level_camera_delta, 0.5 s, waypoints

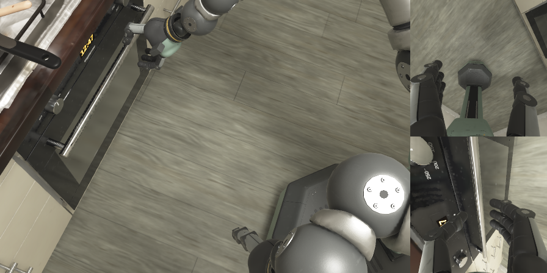R -101 808 593, -61 77 19, 71 64 -30, 42, tips 0 -31 145, 23 29 146, 0 29 146, -23 29 146. L 131 580 32, 0 100 0, -40 0 91, 126, tips 0 76 145, 23 -74 147, 0 -74 147, -23 -74 147. Camera 1578, 8 91 41, 100 -8 0

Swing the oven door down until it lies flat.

R488504503503497503501t500500500i500500500m500500500r500500500 L500500500500500500500
